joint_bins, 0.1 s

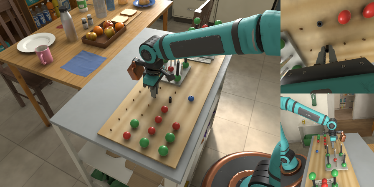R joints 11 -2 118 0 64 -10, 594 -100 35, 0 0 -100, 0 100 0, 12. Camera 288 502 689, 39 -61 -69, -88 -47 -7

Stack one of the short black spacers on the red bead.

128 127 126 128 131 128 0
